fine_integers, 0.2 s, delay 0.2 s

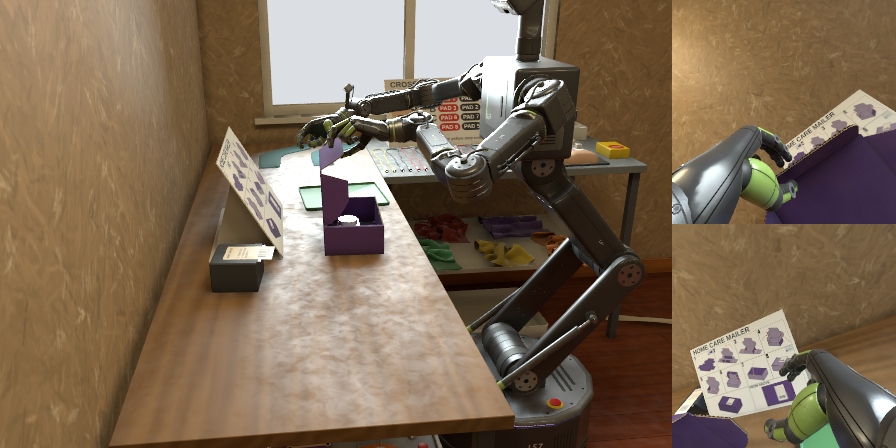R 589 -227 964, 28 84 -47, 95 -31 1, 62, tips 15 8 124, 24 85 126, 6 86 125, -10 41 66, -22 39 60. L 543 69 1022, 74 -4 -67, -67 5 -74, 25, tips 15 -27 124, 24 -67 125, 7 -67 125, -10 -40 66, -22 -39 59. Base. Camera 700 1738 1447, -8 -93 -36, -100 10 -2
58918,-22695,96405,-18388,-13483,-11148,6241,1529,822,12422,2400,8538,12564,582,8587,12494,-989,4057,6561,-2164,3892,5958,54304,6935,102201,-16732,17932,-7855,2499,1477,-2674,12396,2354,-6684,12545,653,-6662,12540,-991,-3997,6612,-2165,-3929,5932,0,0,0

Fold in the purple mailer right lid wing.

58937,-22700,96393,-18389,-13488,-11152,6284,1531,825,12422,2388,8543,12481,580,8582,12498,-990,4053,6470,-2145,3888,5966,54308,6940,102196,-16737,17932,-7855,1111,1486,-3252,12497,2357,-5716,12554,653,-5693,12550,-992,-3998,6624,-2135,-3938,5903,-7,15,0
